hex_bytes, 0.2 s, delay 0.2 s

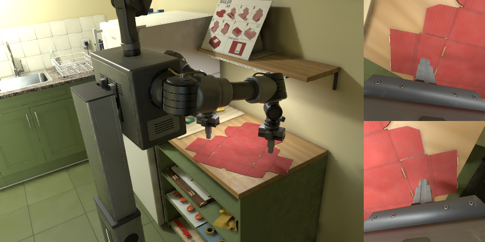R 352 785 1241, 0 100 0, 84 0 -54, 0. L 75 784 1421, 0 100 0, 83 0 -55, 0. Base. Camera 843, -4 43 90, 100 8 0

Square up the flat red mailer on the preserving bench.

8087FB88F800800800FFF8097FE88B800800800FF9800800800
